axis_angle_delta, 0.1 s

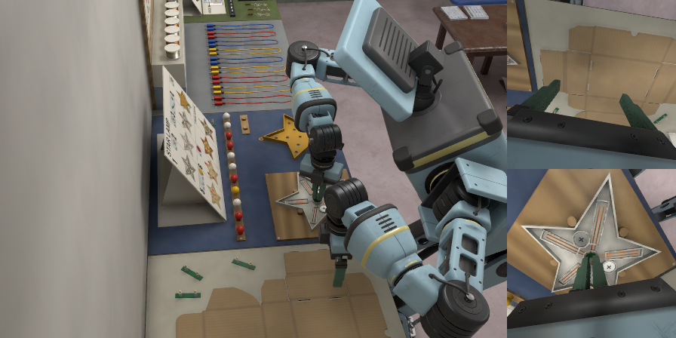R 360 -23 37, 1 1 -100, -91 40 -1, 6. L 360 318 155, 0 0 -100, 0 100 0, 110. Base. Camera 569 1186 1222, -1 -74 -67, -100 0 1

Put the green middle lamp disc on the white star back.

right position: 0.1 -0.1 -0.4; gripper: 0.0
base: 0.0 0.0 0.0
